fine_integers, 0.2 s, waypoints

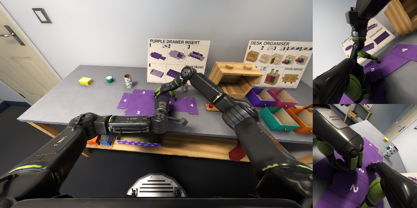R 577 -60 10, -1 1 -100, 14 99 1, 96, tips 9 -18 119, 21 111 120, 2 116 120, -13 116 117, -28 112 97. L 509 -53 22, 51 -7 -86, -85 11 -52, 0, tips 18 -28 108, 19 -31 83, 6 -43 74, -10 -40 67, -21 -39 60. Base. Head 0 48. Camera 100 -1 499, 67 0 -74, 0 -100 0
57681,-6045,978,-2251,-31264,-188,9600,940,-1762,11883,2087,11103,12048,235,11581,11972,-1269,11564,11659,-2827,11207,9678,50858,-5329,2208,-18033,20489,-5758,0,1784,-2779,10807,1885,-3138,8291,635,-4350,7439,-964,-3999,6652,-2134,-3856,5992,0,0,0,-8,8379

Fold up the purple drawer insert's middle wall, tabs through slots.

57490,-6137,1050,-2044,-31165,-172,9600,1521,-3237,11081,2083,12682,10925,439,12499,11246,-1220,12597,10885,-2980,12120,8816,49935,-4861,2325,-18674,20749,-4967,0,1725,-3029,10625,1882,-3132,8291,597,-4373,7405,-971,-3947,6610,-2116,-3854,5997,-2,-4,-3,-13,8376
